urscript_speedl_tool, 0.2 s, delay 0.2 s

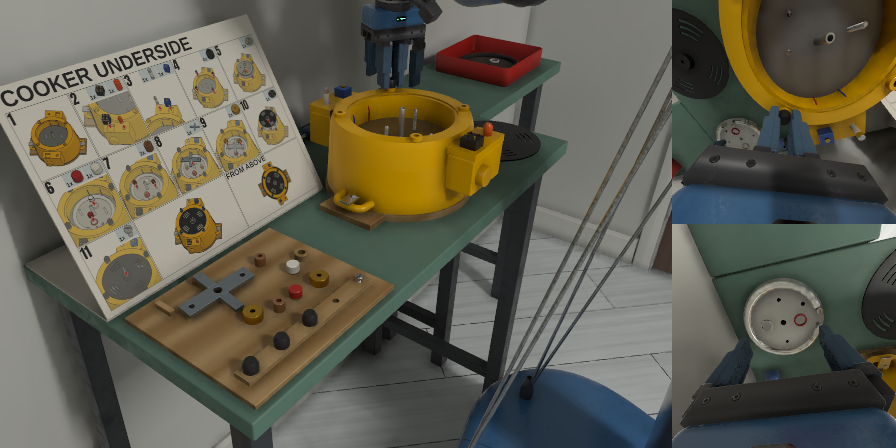R 114 445 1256, 0 100 0, 78 0 -62, 94. L 92 379 1049, -1 100 2, -92 0 -39, 17. Base. Camera 520, 0 54 84, 100 0 0

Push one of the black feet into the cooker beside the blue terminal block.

speedl(in_tool([0.000, 0.000, 0.000, 0.00, 0.00, 0.00]), a=5) # right
rq_move(0) # right
speedl(in_tool([-0.003, 0.000, -0.050, 0.00, 0.00, 0.00]), a=5) # left
rq_move(255) # left
set_base([0.000, 0.000, 0.00])
